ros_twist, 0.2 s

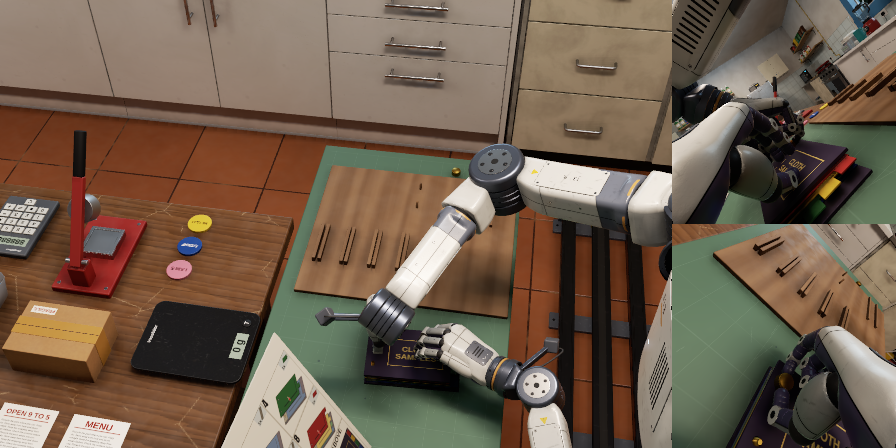R 549 -204 24, 0 0 -100, 15 -99 0, 6, tips 18 32 106, 19 62 107, 7 45 62, -10 43 56, -22 42 51. L 443 -180 50, 63 -30 -71, -64 31 -70, 14, tips 15 -33 124, 21 -62 126, 4 -62 125, -12 -63 122, -28 -65 109. Base. Camera 378 761 1304, 17 -69 -71, -98 -20 -4

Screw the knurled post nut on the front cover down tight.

right_twist: {linear: {x: 0.001, y: -0.002, z: 0.000}, angular: {x: 0.00, y: 0.00, z: 0.00}}
right_gripper: {position: 0.000}
right_thumb: {thumb_x: 0.000, thumb_y: -0.005, thumb_z: 0.005}
right_index: {index_x: 0.000, index_y: 0.004, index_z: 0.006}
right_middle: {middle_x: 0.000, middle_y: 0.000, middle_z: 0.000}
right_ring: {ring_x: 0.000, ring_y: 0.000, ring_z: 0.000}
right_little: {little_x: 0.000, little_y: 0.000, little_z: 0.000}
left_twist: {linear: {x: 0.000, y: 0.000, z: 0.000}, angular: {x: 0.00, y: 0.00, z: 0.00}}
left_gripper: {position: 0.039}
left_thumb: {thumb_x: 0.000, thumb_y: 0.000, thumb_z: 0.000}
left_index: {index_x: 0.000, index_y: 0.000, index_z: 0.000}
left_middle: {middle_x: 0.000, middle_y: 0.000, middle_z: 0.000}
left_ring: {ring_x: 0.000, ring_y: 0.000, ring_z: 0.000}
left_little: {little_x: 0.000, little_y: 0.000, little_z: 0.000}
cmd_vel: {linear: {x: 0.000, y: 0.000}, angular: {z: 0.00}}
